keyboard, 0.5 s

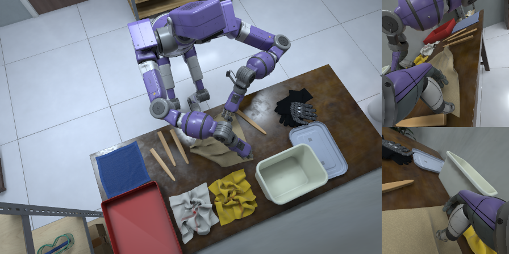R 234 1156 309, 2 100 -1, 90 -2 -44, 51, tips 15 14 124, 23 80 125, 6 80 125, -10 40 66. L 186 1161 525, -1 100 -2, 43 3 90, 49, tips 15 -15 124, 24 -79 125, 7 -79 126, -10 -40 66. Base. Camera 1200, 0 94 35, 100 0 0

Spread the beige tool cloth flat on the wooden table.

R> d22 f20 s3 x1 L> d1 f17 w4 x1
